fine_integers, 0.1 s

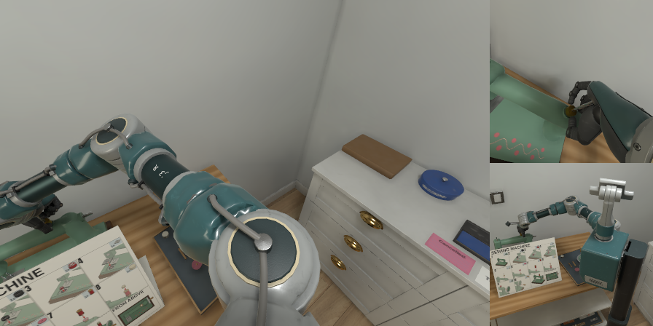R 700 -308 200, 1 -3 -100, 66 -75 3, 11, tips 10 29 107, 26 65 108, 7 45 69, -10 42 62, -21 40 56. Base. Head -80 43. Camera 69 -86 752, 12 -72 -68, -99 -17 0
69956,-30798,19999,29067,11058,-66,1137,1026,2878,10660,2601,6521,10836,664,4509,6949,-991,4158,6220,-2104,4027,5624,0,0,0,-13975,7454

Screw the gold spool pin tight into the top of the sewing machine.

69963,-30803,20002,29069,11054,-64,460,626,3378,10660,2901,5821,10836,664,4509,6915,-998,4151,6179,-2066,4032,5633,11,12,-3,-13975,7454
